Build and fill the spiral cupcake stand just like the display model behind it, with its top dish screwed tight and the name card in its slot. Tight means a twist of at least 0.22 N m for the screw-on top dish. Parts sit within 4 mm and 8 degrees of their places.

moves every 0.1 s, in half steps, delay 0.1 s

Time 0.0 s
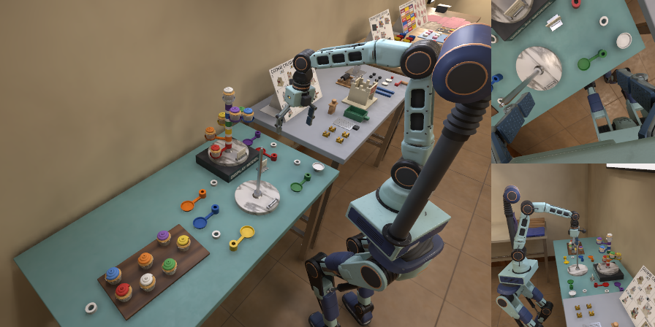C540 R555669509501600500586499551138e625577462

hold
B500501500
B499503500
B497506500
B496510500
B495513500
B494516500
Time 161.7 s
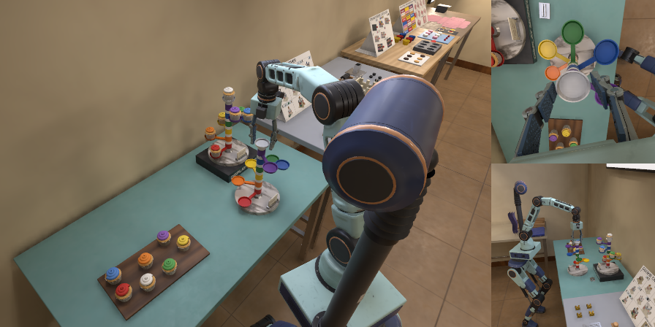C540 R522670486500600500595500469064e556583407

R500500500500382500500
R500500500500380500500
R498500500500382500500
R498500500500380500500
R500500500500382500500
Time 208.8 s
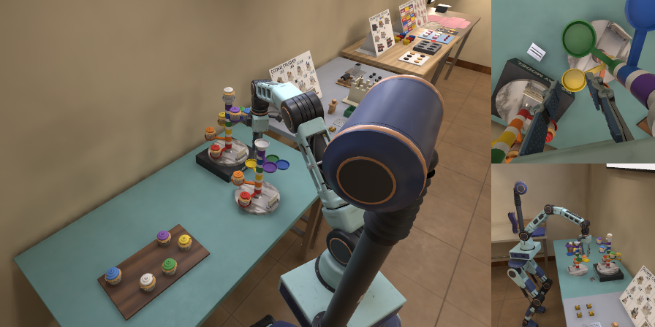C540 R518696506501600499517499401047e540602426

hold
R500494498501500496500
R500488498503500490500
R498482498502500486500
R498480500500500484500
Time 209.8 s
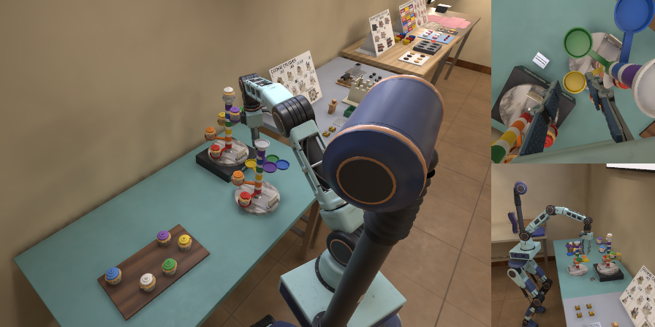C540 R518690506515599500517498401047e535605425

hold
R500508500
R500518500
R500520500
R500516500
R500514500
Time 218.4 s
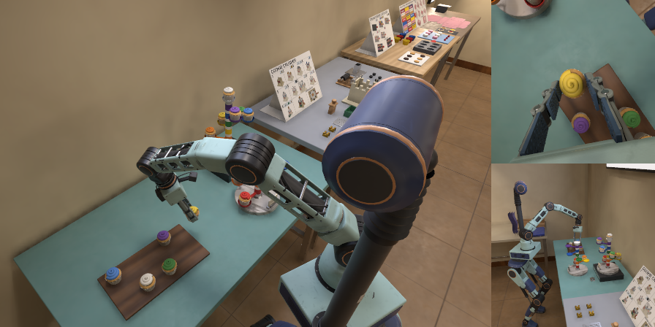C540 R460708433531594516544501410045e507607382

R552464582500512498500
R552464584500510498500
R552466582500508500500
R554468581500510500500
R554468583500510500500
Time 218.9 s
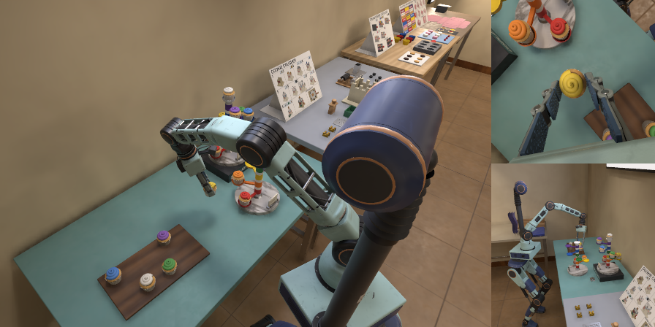C540 R475698455532594512535500406045e513603392

R552472582500508500500
R554472581502508500500
R558476583502510500500
R560480584500510500500
R560486582500508498500
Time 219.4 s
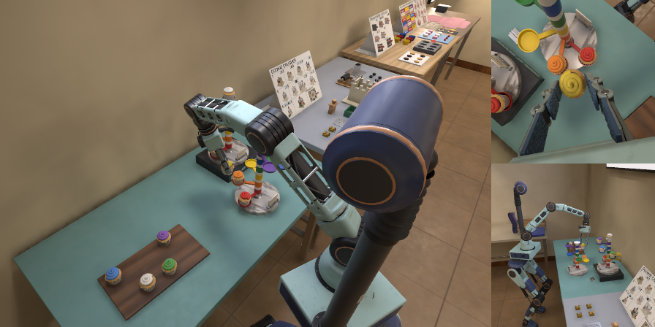C540 R490691478533594509526500403045e518604404

R562494582502506498500
R564502580502508500500
R563514574502508500500
R558524565500506500500
R543532548500504500500
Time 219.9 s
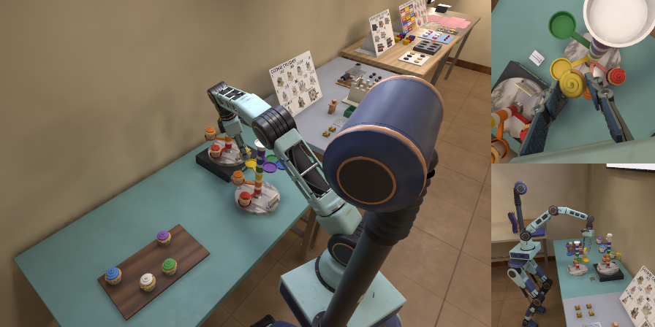C540 R506692499534594506519500402045e522610418

R531536532502504500500
R517532518
R507526509
R503514504
R500506500
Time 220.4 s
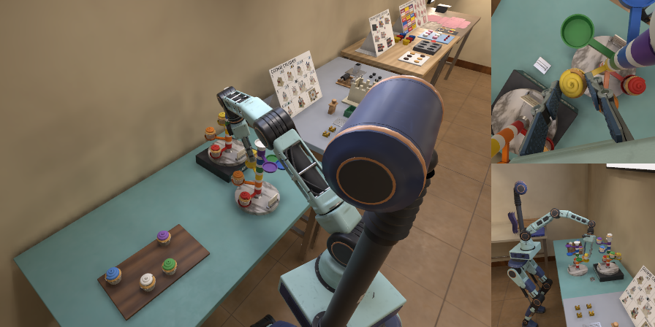C540 R512700506534594506517500401045e524615425

hold
hold
R500508500
R500516500
R500520500
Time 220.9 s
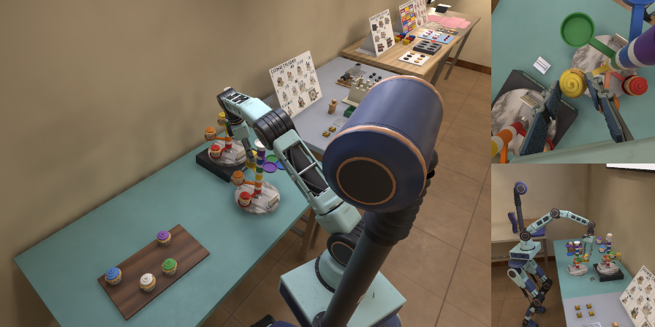C540 R512701506534594506517500401045e524615425

R500516500
R500512500
R500510500500500500521
hold
R500502500
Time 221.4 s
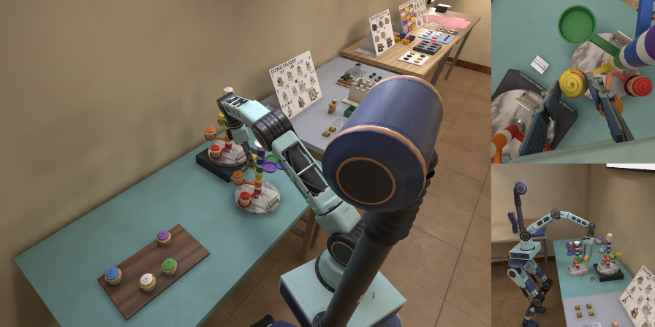C540 R512705506535594506517500401051e523617425

hold
hold
R491484495
R482468490500498502500
R470458476500490502500
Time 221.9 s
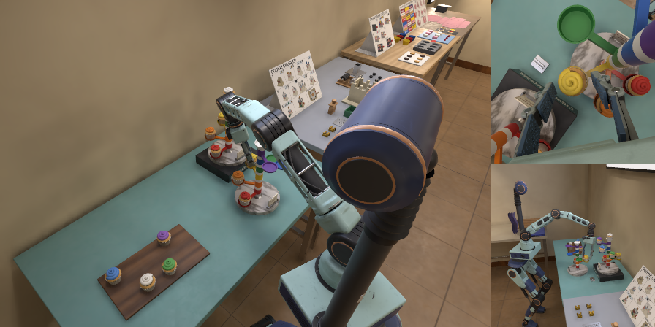C540 R511703506534594506517500401066e523616425

R458456457498480502500
R442464431499468504500
R433476410497460506500
R429492399497458506500
R431506397497458506500
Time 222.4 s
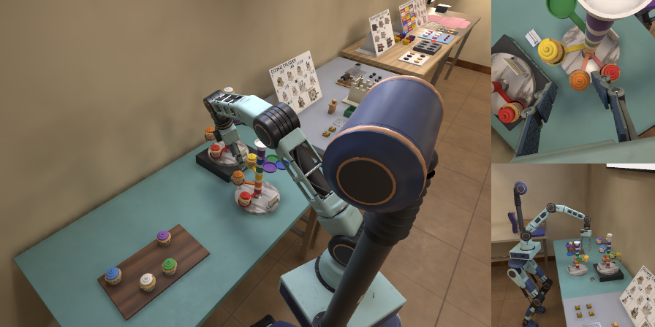C540 R497695488527595513542500409066e523604412

R430512393495456505500
R432512392495458505500
R432514390493458505500
R434514392493458505500
R435516394493458505500
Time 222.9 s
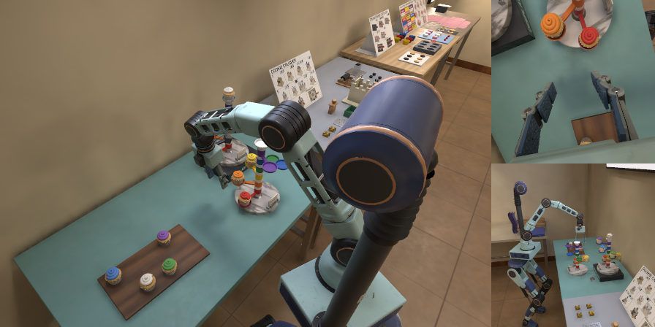C540 R479698459516597518575500434066e525593395

R436518392493458505500
R440518389492458503500
R444520389492460503500
R445524384492460503500
R445524384492460503500
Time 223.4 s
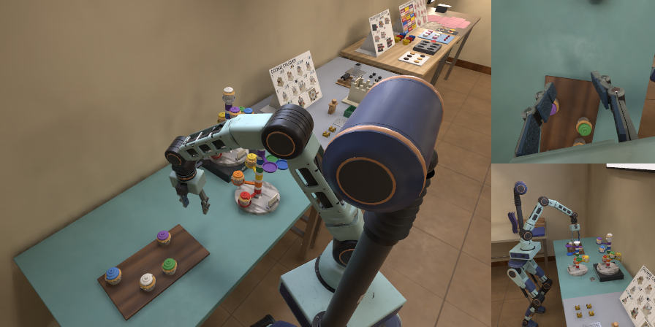C540 R463703429506598517595500468066e526590385

R446526388492460501500
R449532392492460501500
R452540400492464501500
R460544417494468501500
R471550439494474501500
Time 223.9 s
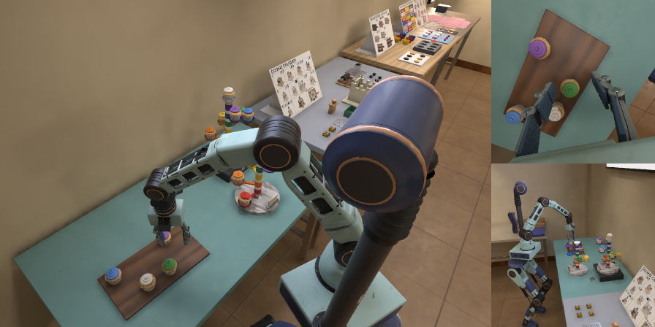C540 R449712400500599512600499504066e521593379

R481550462496480501500
R489542481498488500500
R493532491
R498516498498500502500
hold
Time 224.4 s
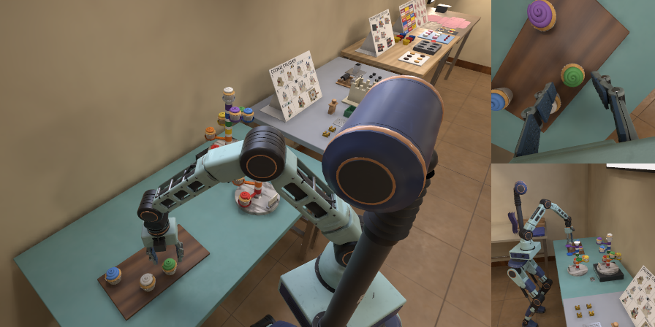C540 R445723392499600510599499517066e514599378

hold
hold
R500518502
R501534504
R499544506
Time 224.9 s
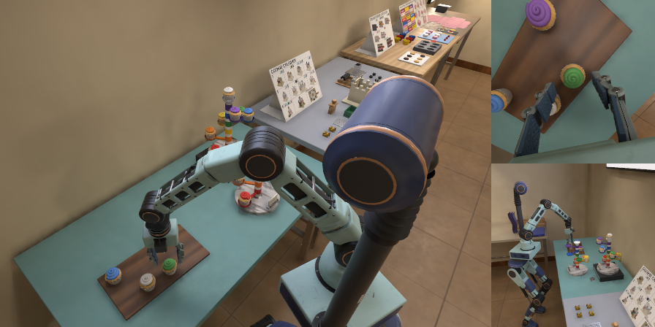C540 R445726393499600509599500517066e513600378

R499542504
R499536504
R500528502
R500516502
hold
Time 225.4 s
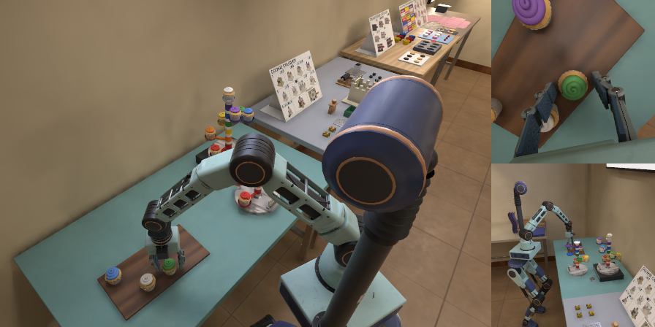C540 R445735394499600509599500517066e508605379

hold
R500500498500500500478
hold
R500502500
hold
hold
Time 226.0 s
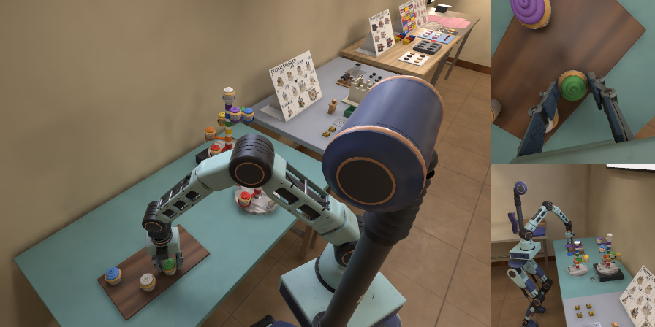C540 R445736394499600509599500517049e508606379

hold
hold
hold
hold
hold
hold
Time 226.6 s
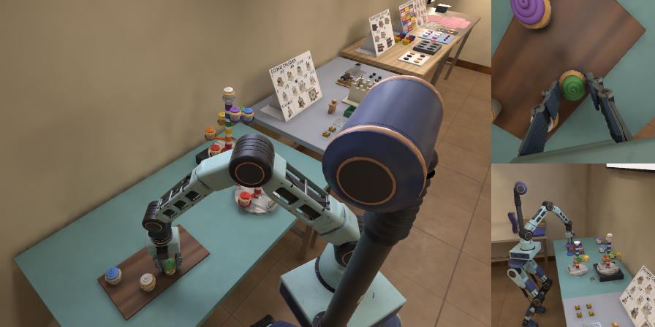C540 R445736394499600509599500517045e508606379

hold
R500490500
R500476500
R500462500
R500458500
R500462500
R498470500
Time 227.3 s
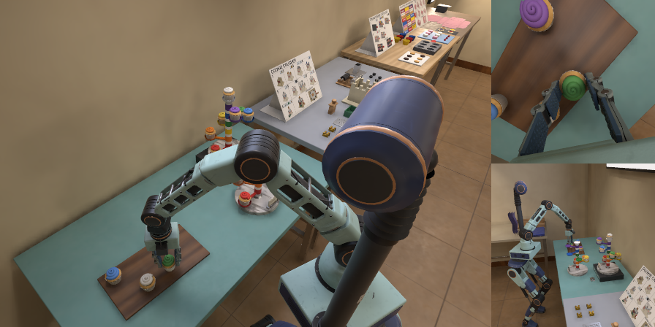C540 R445729394499600509599500517045e511602379

R498482500
R500494500
hold
hold
R503486510
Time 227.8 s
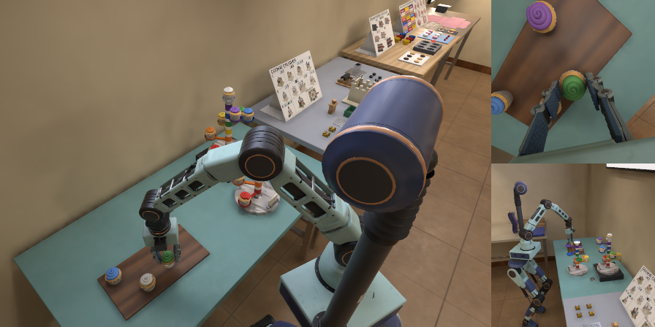C540 R445725394499600509599500517045e513600379

R509472523
R518458542
R524452557
R528442573
R534436586500502498500
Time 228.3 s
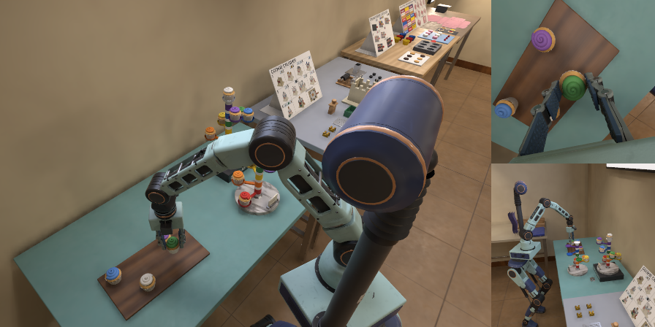C540 R449715404498600509599500517045e518596382

R537434594
R542436599500504500500
R544442601
R545444603
R545450605500504498500
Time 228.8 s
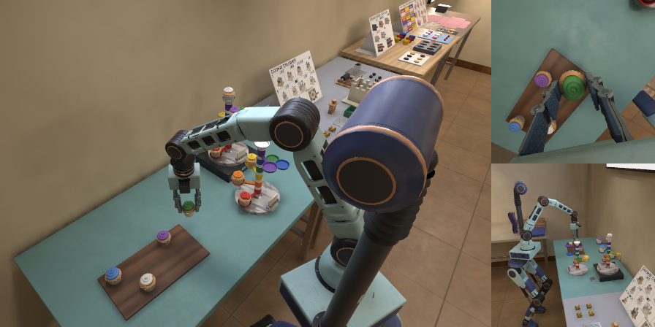C540 R460698430499600509599500515045e530589390

R549454606
R551460608502504500500
R553464606502504500500
R556468609502504500500
R556472609500504500500
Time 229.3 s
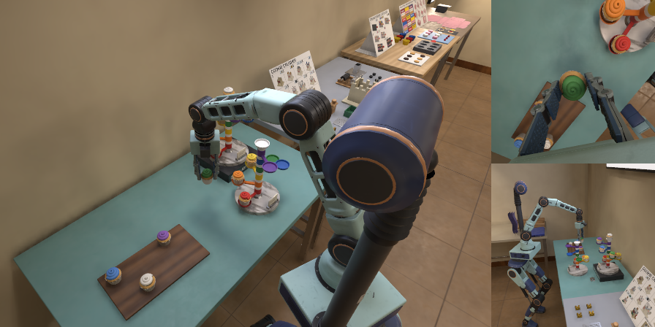C540 R474686459499600509599500511045e537588399

R558474609500504500500
R561476607502504500500
R569480603502504500500
R576482598500504500500
R587488587500506500500
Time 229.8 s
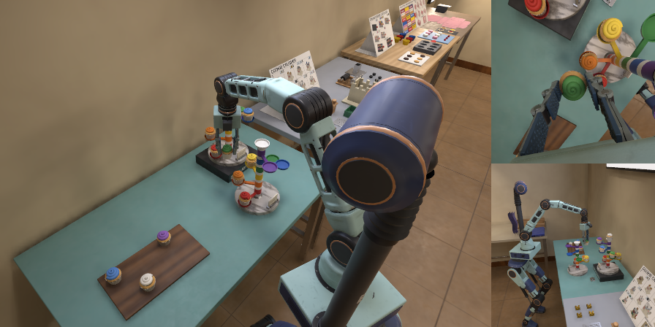C540 R491680488500600508600500508045e540592412

R599494575502506500500
R610502549502506500500
R615512526
R613522510502504500500
R599528500500506500500
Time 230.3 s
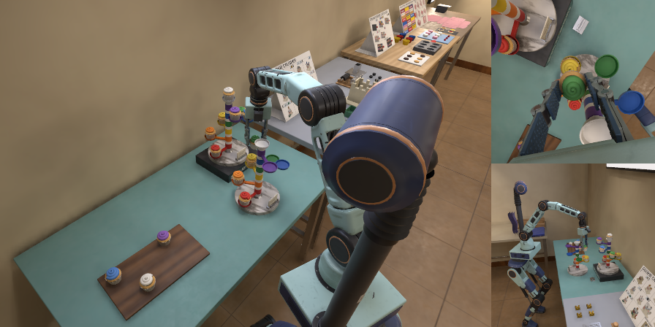C540 R519681503500600509600500503045e550592419

R578532497
R554534498500504498500
R532534498
R516530498
R506516499
